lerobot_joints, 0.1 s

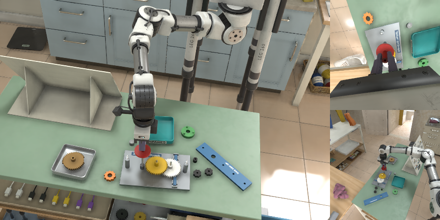R joints 63 105 -97 82 105 -86 -81, 783 -213 1002, 0 -1 -100, -99 -17 0, 15. Torso joints 674. Base. Camera 1568 -23 2008, -69 -11 -72, -22 97 6
{"j1.pos": 62.5, "j2.pos": 104.9, "j3.pos": -96.5, "j4.pos": 82.4, "j5.pos": 105.3, "j6.pos": -86.0, "j7.pos": -81.1, "grip.pos": 14, "t1.pos": 673.6, "forward.pos": 0.0, "left.pos": 0.0, "turn_left.pos": 0.0}

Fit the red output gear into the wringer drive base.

{"j1.pos": 62.6, "j2.pos": 104.5, "j3.pos": -96.8, "j4.pos": 82.6, "j5.pos": 105.0, "j6.pos": -85.7, "j7.pos": -81.0, "grip.pos": 0, "t1.pos": 673.5, "forward.pos": 0.0, "left.pos": 0.0, "turn_left.pos": 0.0}
